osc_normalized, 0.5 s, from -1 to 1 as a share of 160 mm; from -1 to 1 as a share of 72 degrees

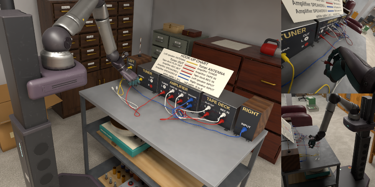R 558 51 66, 25 7 -96, 26 -96 0, 0, tips 18 36 105, 20 56 107, 7 45 63, -10 43 55, -22 42 51. Base. Camera -349 -902 697, 64 62 -46, 72 -69 6

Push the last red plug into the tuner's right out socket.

[0.377, -0.099, -0.198, -0.006, 0.003, -0.127, 1.00, 0.005, 0.031, -0.018, 0.004, -0.024, -0.018, 0.000, 0.000, 0.000, 0.000, 0.000, 0.000, 0.000, 0.000, 0.000, 0.000, 0.000, 0.000]
